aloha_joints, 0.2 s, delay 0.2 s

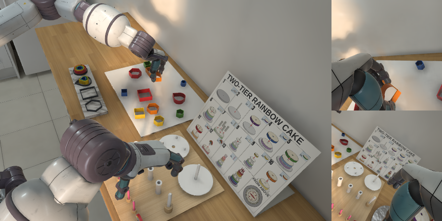R joints 131 100 -59 114 -85 87 -165, 519 -585 1126, 0 0 -100, 100 0 0, 119, tips 21 -14 152, 30 130 154, 6 130 155. L joints 145 13 -109 80 73 -88 105, 895 -23 938, 2 2 -100, -78 -62 -3, 42, tips 21 -26 153, 34 -88 154, 8 -88 154. Torso joints 279. Base. Camera 339 -887 1711, 42 58 -70, 84 -54 6
[2.531, 0.230, -1.909, 1.402, 1.277, -1.535, 1.830, 0.35, 0.021, -0.026, 0.153, 0.034, -0.088, 0.154, 0.008, -0.088, 0.154, 2.289, 1.745, -1.025, 1.990, -1.489, 1.526, -2.872, 1.00, 0.021, -0.014, 0.152, 0.030, 0.130, 0.154, 0.006, 0.130, 0.155, 0.279, 0.000, 0.000, 0.000]

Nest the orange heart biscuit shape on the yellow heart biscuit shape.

[2.582, 0.477, -1.888, 1.739, 1.204, -1.314, 1.543, 0.22, 0.022, -0.035, 0.151, 0.033, -0.084, 0.154, 0.009, -0.084, 0.153, 2.288, 1.746, -1.026, 1.990, -1.489, 1.525, -2.873, 1.00, 0.021, -0.014, 0.152, 0.030, 0.130, 0.154, 0.006, 0.130, 0.155, 0.280, 0.000, 0.000, 0.000]
